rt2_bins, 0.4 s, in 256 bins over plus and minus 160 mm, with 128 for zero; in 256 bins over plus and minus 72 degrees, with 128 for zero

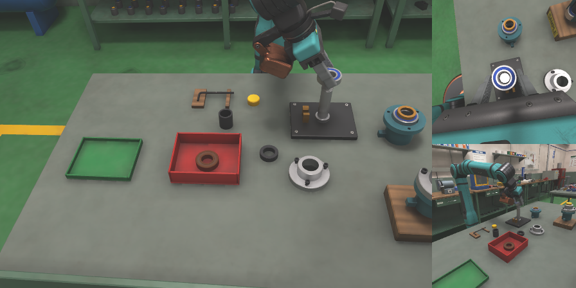R 475 146 146, -4 54 -84, 100 7 0, 51. Camera 1178 55 662, -67 -16 -73, -16 98 -7

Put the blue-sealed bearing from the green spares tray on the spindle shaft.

0 128 127 96 128 128 128 159
